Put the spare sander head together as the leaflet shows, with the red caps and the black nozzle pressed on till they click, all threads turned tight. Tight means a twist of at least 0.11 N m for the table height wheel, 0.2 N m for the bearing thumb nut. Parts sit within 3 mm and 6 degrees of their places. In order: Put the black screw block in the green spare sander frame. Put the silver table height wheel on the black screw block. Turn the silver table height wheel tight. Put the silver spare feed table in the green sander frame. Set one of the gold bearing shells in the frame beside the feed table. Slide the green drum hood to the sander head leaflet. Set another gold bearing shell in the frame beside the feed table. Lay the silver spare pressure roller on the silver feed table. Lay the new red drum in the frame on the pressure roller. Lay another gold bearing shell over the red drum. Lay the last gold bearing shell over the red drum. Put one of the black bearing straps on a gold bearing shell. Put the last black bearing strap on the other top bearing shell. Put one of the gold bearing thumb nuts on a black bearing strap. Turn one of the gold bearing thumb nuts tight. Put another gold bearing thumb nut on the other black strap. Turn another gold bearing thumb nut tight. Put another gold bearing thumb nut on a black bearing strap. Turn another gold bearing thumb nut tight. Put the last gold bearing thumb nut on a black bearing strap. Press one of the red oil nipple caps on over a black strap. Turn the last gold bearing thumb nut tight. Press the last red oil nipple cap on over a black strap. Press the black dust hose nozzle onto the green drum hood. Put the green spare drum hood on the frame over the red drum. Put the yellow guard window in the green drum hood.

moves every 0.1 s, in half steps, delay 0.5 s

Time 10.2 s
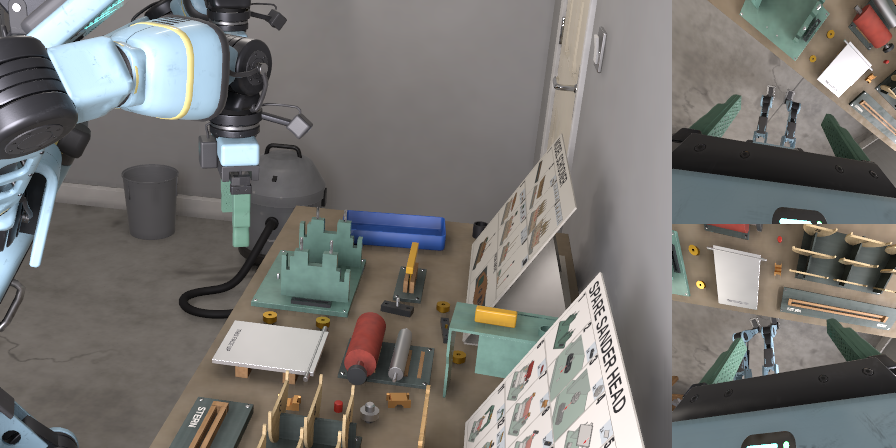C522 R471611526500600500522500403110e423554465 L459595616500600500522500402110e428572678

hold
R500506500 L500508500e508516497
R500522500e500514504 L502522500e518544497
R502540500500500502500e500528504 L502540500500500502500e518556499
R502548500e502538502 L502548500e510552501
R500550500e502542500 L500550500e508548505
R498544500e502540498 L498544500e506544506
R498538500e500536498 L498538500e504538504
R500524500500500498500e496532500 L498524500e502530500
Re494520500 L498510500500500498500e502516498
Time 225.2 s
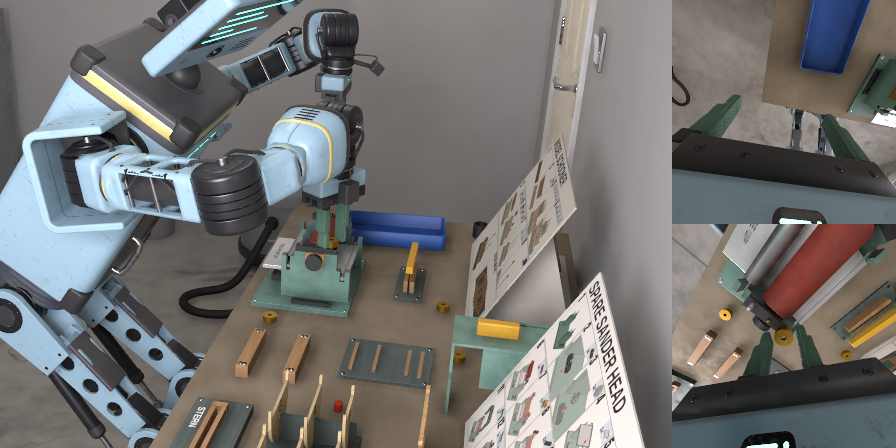C522 R505654613500600500553500585033e467610546 L505635719500600500481500402110e482606787

R500500500500404500484
R500500500500450500500
R500502500
hold
R500502500500522500500
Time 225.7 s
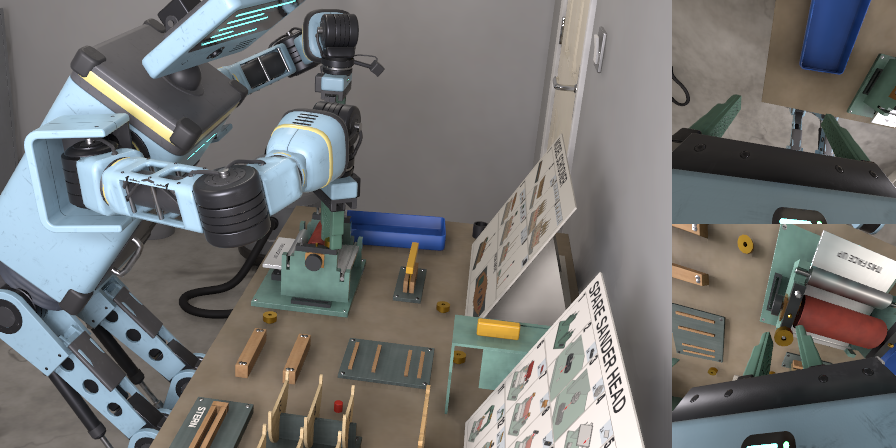C522 R505654613501600500447500585033e468612547 L505635719500600500481500402110e482606787

R500502500500570500500
R500502500500606500490e498490498
R500502500500616500500
R500502500502618502500e498488498
R500502500502618502500
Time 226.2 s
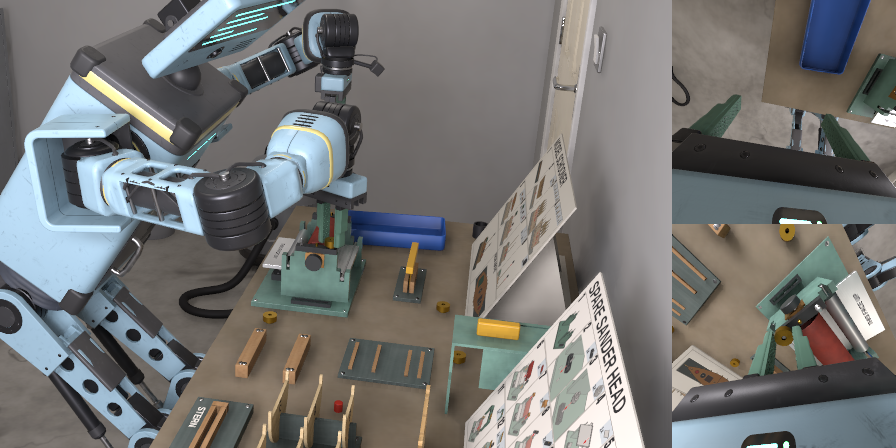C522 R505654613501600500423500564024e468613547 L505635719500600500481500402110e482606787

R500502500502618500500e496484500
R500502500500620500500
R500502500500620500500
R500502500500618500500e498490500
R500502500502618500500
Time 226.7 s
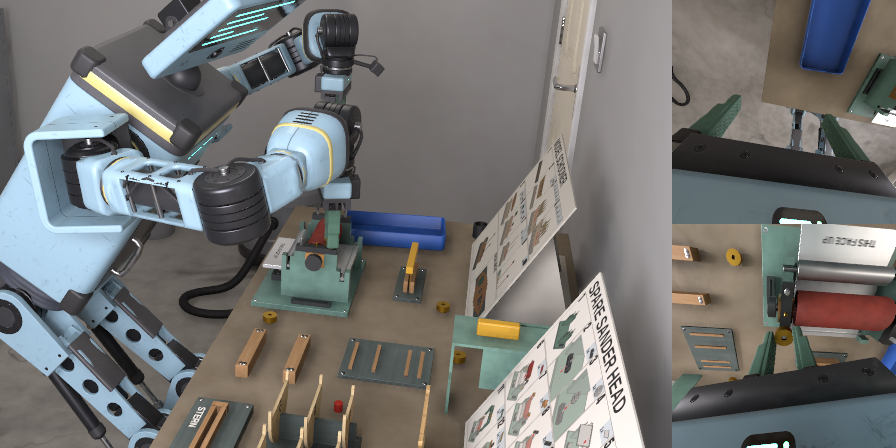C522 R505654613500600500511500599024e467610547 L505635719500600500481500402110e482606787

R500502500502618500500e494482498
R500502500502618500500
R500502500500620502500
R500502500500618502500e496484500
R500502500502618500500
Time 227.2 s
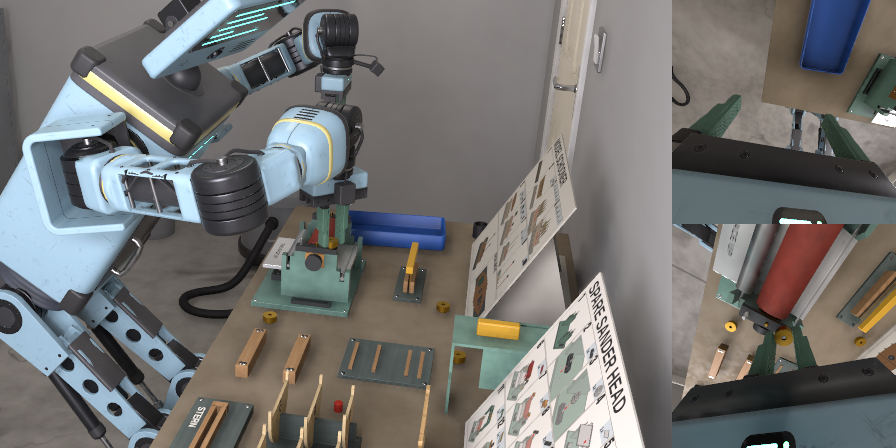C522 R505654613500600500594500533024e467607547 L505635719500600500481500402110e482606787

R500502500502618500500
R500502500502618502500e496488500
R500502500502620502500
R500502500500620500500e496484502
R500502500500618500500
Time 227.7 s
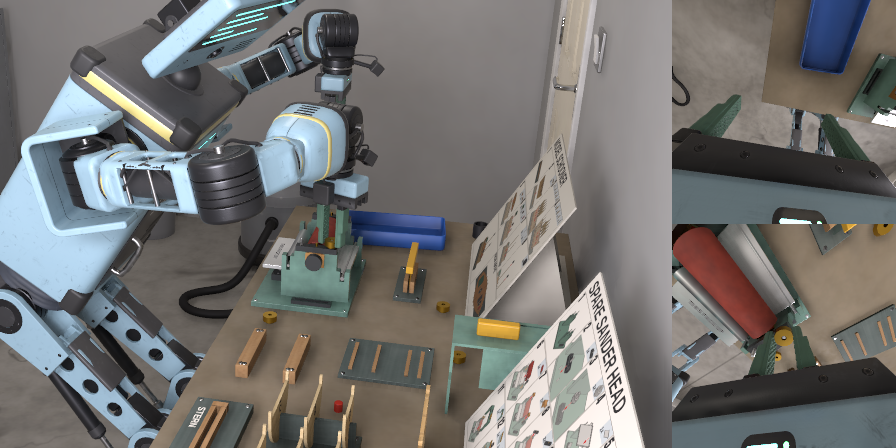C522 R505654613500600501571500430024e465602547 L505635719500600500481500402110e482606787

R500502500502618500500e494480502
R500502500502618500500
R500502500502618500500e494480504
R500502500500618500500
R500502500500620500500e494480504
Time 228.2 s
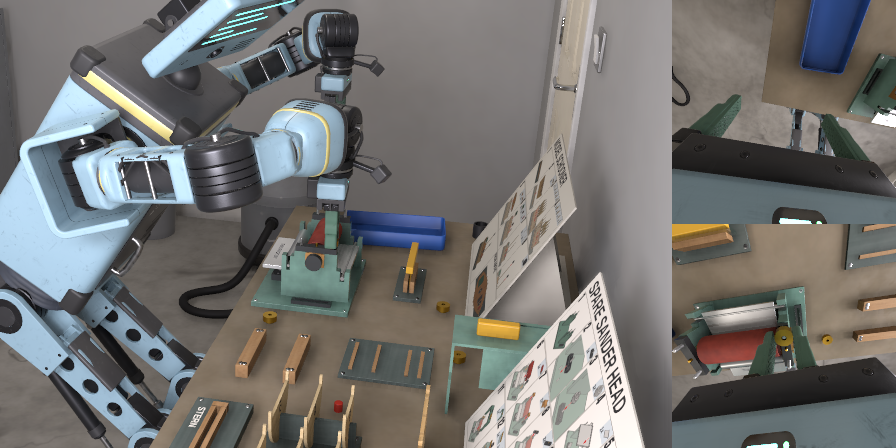C522 R505654613500600501468501405024e465598547 L505635719500600500481500402110e482606787

R500502500500598500500
R500502500500550500500
hold
hold
R500502500500498500515
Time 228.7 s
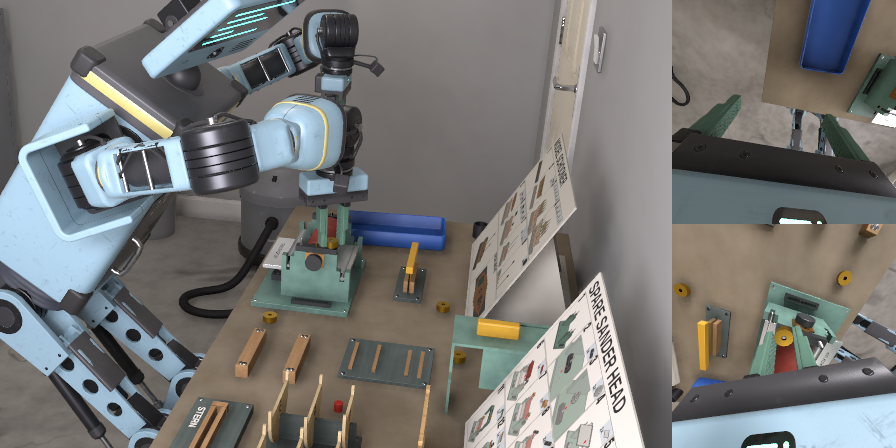C522 R505654613501600500401501487024e463593548 L505635719500600500481500402110e482606787

R500502500500498500509
hold
hold
R500500500500494500500
R500500500500456500500
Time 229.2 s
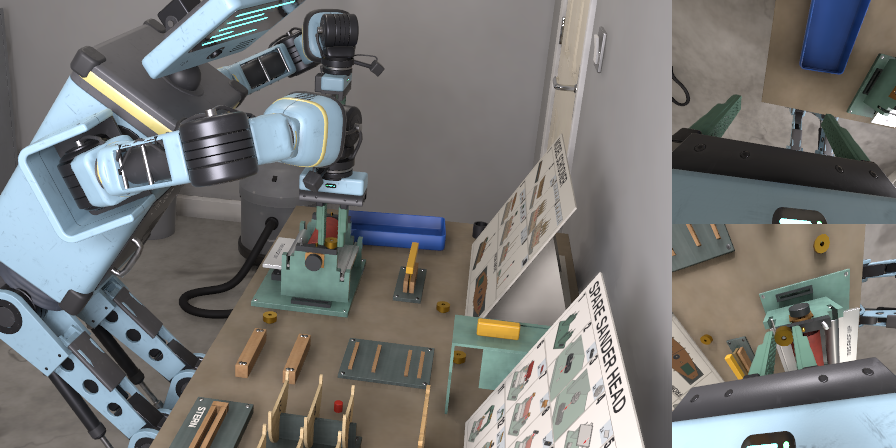C522 R505654613501600500402501521024e463592549 L505635719500600500481500402110e482606787

R500500500500410500500e502512494
R500500500500386500500
R500500500500382500500
R500500500500382500500e504518496
R502500500500382500500
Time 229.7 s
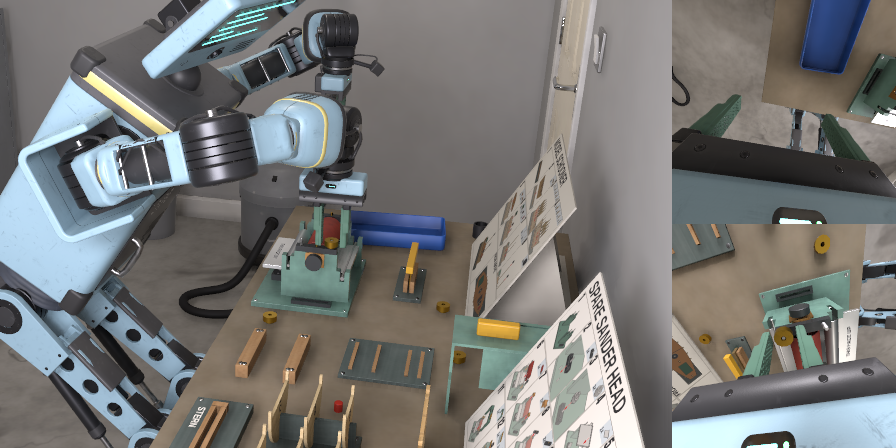C522 R505654613501600500401501515033e463593548 L505635719500600500481500402110e482606787

R500500500500380500500
R500500500500380500500e504516498
R500500500500382500500
R500500500500382498500e504510502
R500502500500382498500
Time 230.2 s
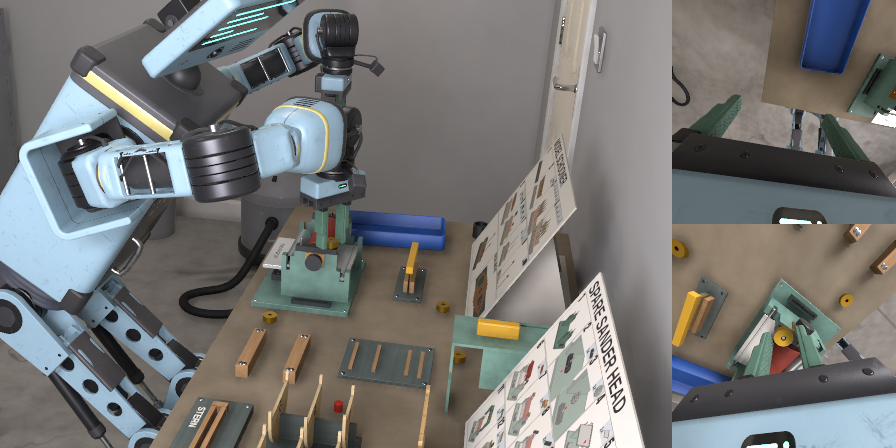C522 R505654613500600501439501421033e464598547 L505635719500600500481500402110e482606787

R500500500498382500500
R500500500498382500500e506514502
R500500500500382500500
R500500500500382500500
R500502500500380498500e502510500
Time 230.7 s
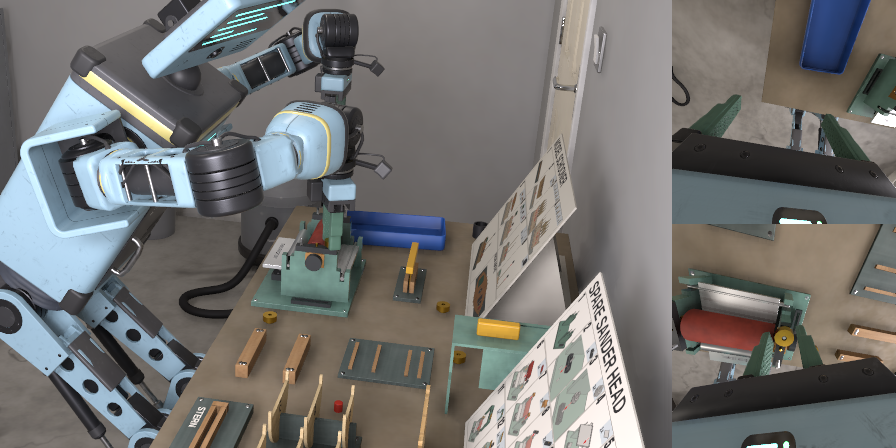C522 R505654613500600501545501411033e465602546 L505635719500600500481500402110e482606787

R500500500500380498500
R498500500498382500500
R500500500498382500500e504510502
R502500500500382498500
R500500500500382500500
